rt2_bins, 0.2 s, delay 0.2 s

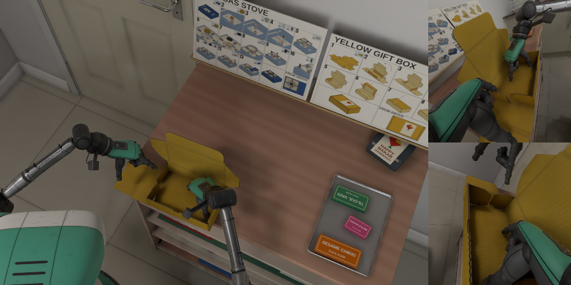R 488 -72 13, -8 4 -100, 54 84 -1, 69, tips 15 -9 123, 15 105 124, 6 44 75, -10 40 66, -22 39 60. L 465 125 93, -13 -25 -96, -67 73 -10, 72, tips 15 12 123, 15 -106 124, 6 -44 75, -10 -40 66, -22 -39 59. Base. Camera -6 -404 1437, 44 23 -87, 45 -89 -2

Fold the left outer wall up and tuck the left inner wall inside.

0 128 128 128 128 128 128 111 128 128 128 128 128 128 128 128 128 128 128 128 128 128 128 128 144 126 111 119 151 65 128 128 128 128 128 128 128 128 128 128 128 128 128 128 128 128 128 128
